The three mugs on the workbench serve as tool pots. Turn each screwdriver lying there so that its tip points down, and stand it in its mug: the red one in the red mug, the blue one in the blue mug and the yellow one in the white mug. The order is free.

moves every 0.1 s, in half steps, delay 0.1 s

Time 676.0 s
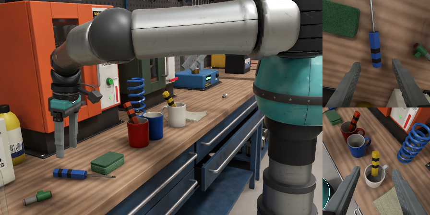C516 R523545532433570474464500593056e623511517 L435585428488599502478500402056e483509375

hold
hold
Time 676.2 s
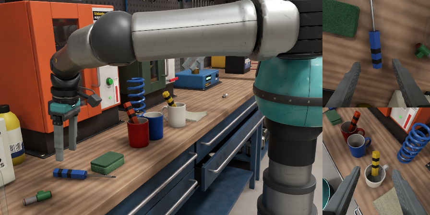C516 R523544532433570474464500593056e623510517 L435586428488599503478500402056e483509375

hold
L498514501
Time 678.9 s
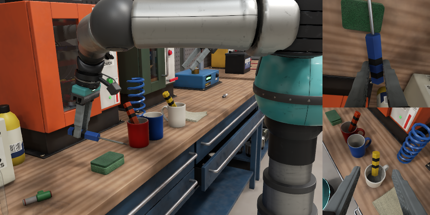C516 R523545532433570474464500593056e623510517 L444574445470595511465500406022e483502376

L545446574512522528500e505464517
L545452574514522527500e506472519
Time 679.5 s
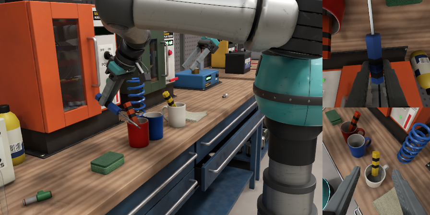C516 R523545532433570474464500593056e624511517 L458559469449579535444500417022e485495383

L546464570520522525500e507496531
L546466570520522523500e507498529
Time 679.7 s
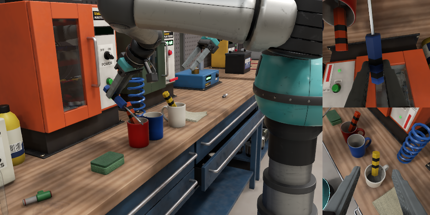C516 R523545532433570474464500593056e623511517 L463555477445571545437500422022e485494386

L545468568521522523500e507506529
L545470568523522520500
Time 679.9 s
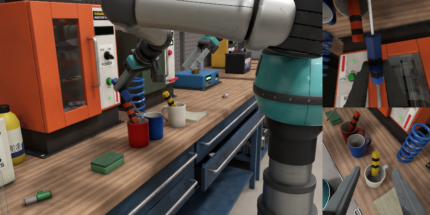C516 R523545532433570474464500593056e623511517 L468551484443562554431500428022e486495389

L545472568523522520500
L545470568523522520500
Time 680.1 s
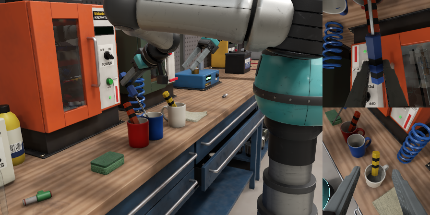C516 R523545532433570474464500593056e623511517 L471549490444556561426501432022e486496390

L545474566525522520500e507528529
Re500504500 L541478561524520518500e509524531
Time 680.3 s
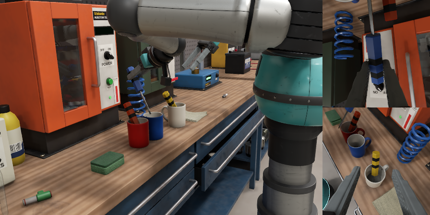C516 R523545532433570474464500593056e624511517 L476546497445546570421500438022e487499394

L536484552521516515500e507530523
L528492538516512510500e505530515
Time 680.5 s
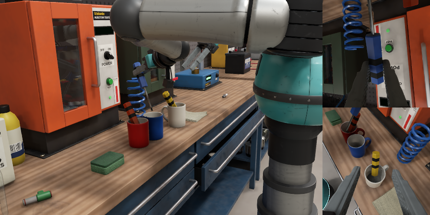C516 R523545532433570474464500593056e623511517 L481544504448536577417500444022e488501397

R500500500 L517494522510508505500e502520508
L509502510e501510502
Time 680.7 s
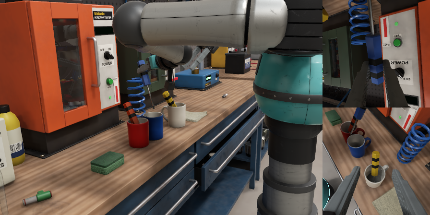C516 R523545532433570474464500593056e624510517 L483543507450530581415500447022e488504399

Le500502500
hold
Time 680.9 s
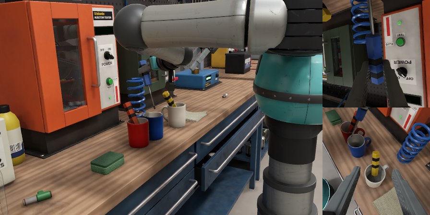C516 R523545532433570474464500593056e624510517 L484544508451530582414500448022e489506400

L498498499501500502500
hold
L500500500500500500500
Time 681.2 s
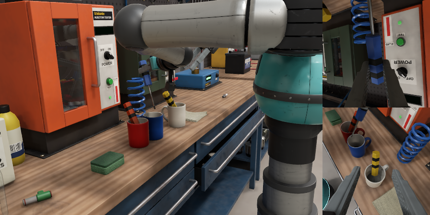C516 R523545532433570474464500593056e624510517 L484543508451529582414500448022e489506400

L500504500
L500514500502500501500
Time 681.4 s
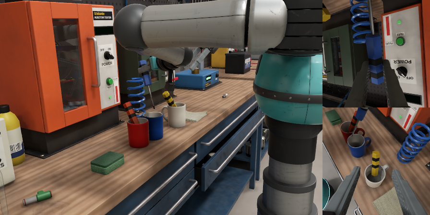C516 R523545532433570474464500593056e624510517 L484543508451529582414500448022e488506399

L500528500
L501552498502500501500e503538503
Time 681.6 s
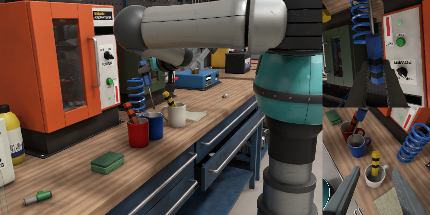C516 R523545532433570474464500593056e624510517 L484545508451529582414500449022e489507399

L501570496e505548503
L503574495e507554502
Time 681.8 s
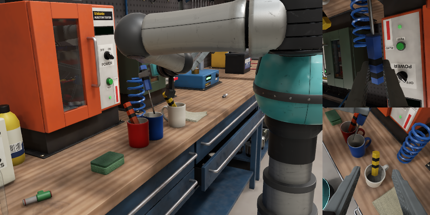C516 R523545532433570474464500593056e624511517 L484550508450528582414500448022e489511400

L503564495e507544502
L503554495e506536498
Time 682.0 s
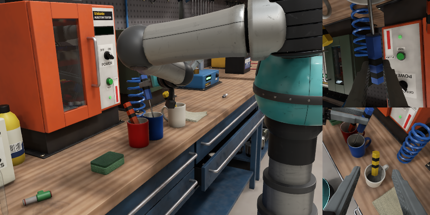C516 R523545532433570474464500593056e623511517 L484560507451527582414500449022e490519400

L501542496e506530500
L501528498e507522502
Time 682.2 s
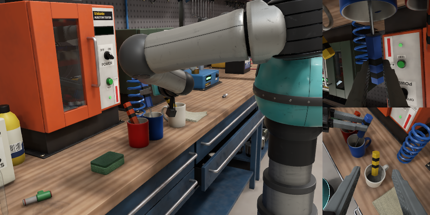C516 R523545532433570474464500593056e623511517 L485564507451527583414500449022e490521400

L502518499500500500510e504512501
hold
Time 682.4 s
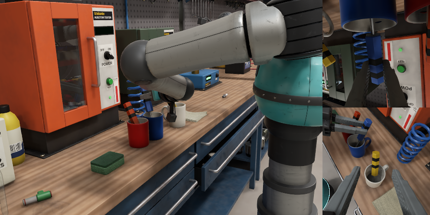C516 R523545532433570474464500593056e623511517 L485568507451527583414500449023e491524400

hold
L500502500
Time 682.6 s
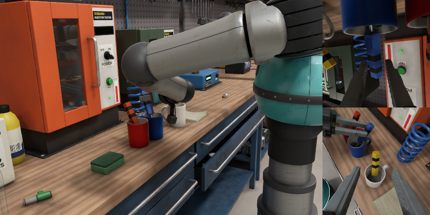C516 R523545532433570474464500593056e623511517 L485568507451527583414500449032e491524400

hold
hold
hold
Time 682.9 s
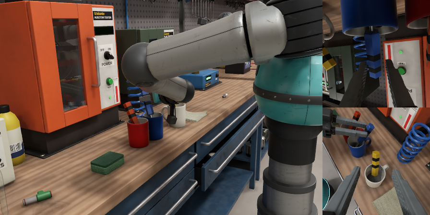C516 R523545532433570474464500593056e623511517 L485568507451527583414500449032e491524400

L508492485500500500524
L516480470
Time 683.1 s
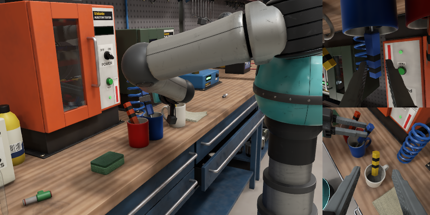C516 R523545532433570474464500593056e623511517 L486568506451527583414500449033e491524399

L528464448
L538452432e478470461
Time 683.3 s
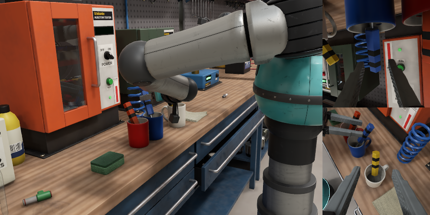C516 R523545532433570474464500593056e624511517 L488564500451527583414500449051e489522396

L543448427e480468460
L540450432e483468463
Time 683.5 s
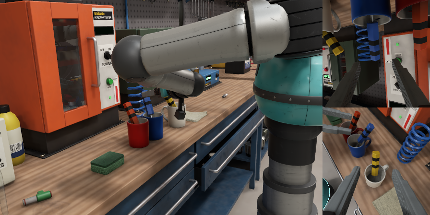C516 R523545532433570474464500593056e623511517 L492560494451527583414500449056e488520393

L529460450e491476478
L517474468
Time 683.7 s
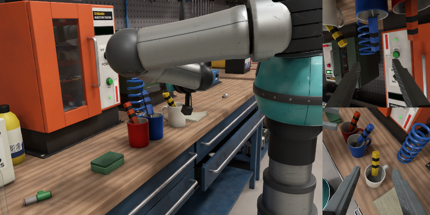C516 R523545532433570474464500593056e623511517 L496555488451527583414500449056e486517389

L508488485
L503496495
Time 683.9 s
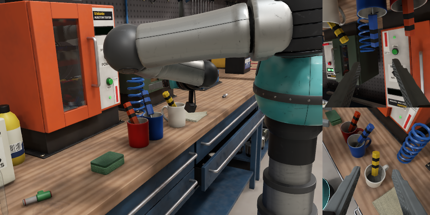C516 R523545532433570474464500593056e623511517 L498553485451527583414500449056e485515387

hold
hold
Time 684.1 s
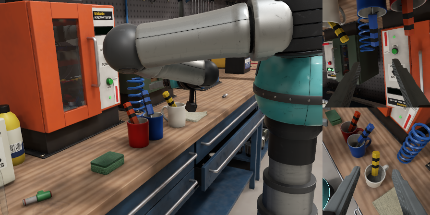C516 R523545532433570474464500593056e623511517 L498552485451527583414500449056e485515387

hold
hold
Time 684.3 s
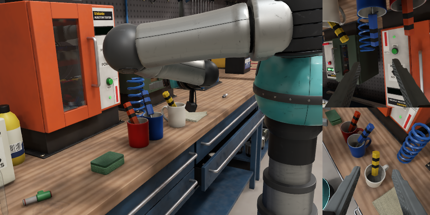C516 R523545532433570474464500593056e623511517 L498552485451527583414500449056e485515387

hold
hold
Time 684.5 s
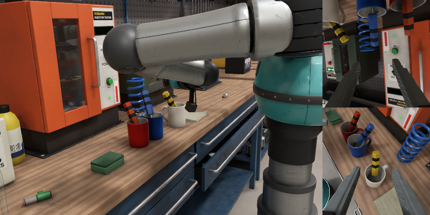C516 R523545532433570474464500593056e623511517 L498552485451527583414500449056e485515387

hold
hold
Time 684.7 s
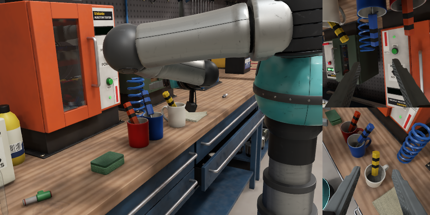C516 R523545532433570474464500593056e624511517 L498552485451527583414500449056e485515387

done
